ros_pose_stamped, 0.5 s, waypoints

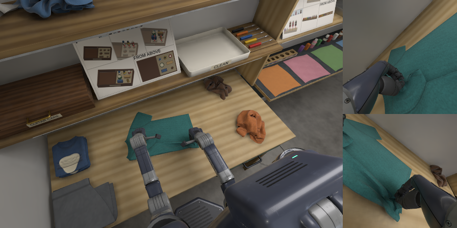R 491 -121 31, 0 0 -100, 98 -20 0, 0, tips 14 42 124, 22 50 126, 4 51 125, -13 46 122, -28 49 110. L 617 147 38, 0 0 -100, -98 21 0, 0, tips 18 -46 122, 22 -59 127, 5 -51 124, -12 -49 122, -27 -50 109. Base. Camera 98 188 1063, 50 -22 -84, -42 -91 -1
right_pose: {position: {x: 0.4914, y: -0.1208, z: 0.0313}, orientation: {x: 0.776, y: 0.631, z: 0.001, w: 0.000}}
right_gripper: {position: 0.0000}
right_thumb: {thumb_x: 0.0140, thumb_y: 0.0416, thumb_z: 0.1243}
right_index: {index_x: 0.0216, index_y: 0.0504, index_z: 0.1257}
right_middle: {middle_x: 0.0045, middle_y: 0.0507, middle_z: 0.1248}
right_ring: {ring_x: -0.0125, ring_y: 0.0465, ring_z: 0.1221}
right_little: {little_x: -0.0280, little_y: 0.0491, little_z: 0.1095}
left_pose: {position: {x: 0.6166, y: 0.1474, z: 0.0384}, orientation: {x: 0.630, y: -0.776, z: -0.001, w: 0.002}}
left_gripper: {position: 0.0000}
left_thumb: {thumb_x: 0.0184, thumb_y: -0.0460, thumb_z: 0.1218}
left_index: {index_x: 0.0221, index_y: -0.0593, index_z: 0.1270}
left_middle: {middle_x: 0.0050, middle_y: -0.0514, middle_z: 0.1238}
left_ring: {ring_x: -0.0124, ring_y: -0.0488, ring_z: 0.1218}
left_little: {little_x: -0.0273, little_y: -0.0501, little_z: 0.1094}
base: {forward: 0.0000, left: 0.0000, turn_left: 0.000}

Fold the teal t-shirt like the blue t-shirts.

right_pose: {position: {x: 0.4935, y: -0.1210, z: 0.0279}, orientation: {x: 0.776, y: 0.631, z: 0.001, w: 0.001}}
right_thumb: {thumb_x: 0.0201, thumb_y: 0.0787, thumb_z: 0.1033}
right_index: {index_x: 0.0185, index_y: 0.0283, index_z: 0.1143}
right_middle: {middle_x: 0.0049, middle_y: 0.0406, middle_z: 0.1195}
right_ring: {ring_x: -0.0125, ring_y: 0.0464, ring_z: 0.1221}
right_little: {little_x: -0.0277, little_y: 0.0495, little_z: 0.1095}
left_pose: {position: {x: 0.6211, y: 0.1464, z: 0.0310}, orientation: {x: 0.631, y: -0.776, z: 0.000, w: 0.000}}
left_thumb: {thumb_x: 0.0204, thumb_y: -0.0737, thumb_z: 0.1059}
left_index: {index_x: 0.0193, index_y: -0.0334, index_z: 0.1157}
left_middle: {middle_x: 0.0049, middle_y: -0.0452, middle_z: 0.1204}
left_ring: {ring_x: -0.0125, ring_y: -0.0492, ring_z: 0.1218}
left_little: {little_x: -0.0272, little_y: -0.0500, little_z: 0.1094}
base: {forward: -0.0001, left: -0.0001, turn_left: 0.000}
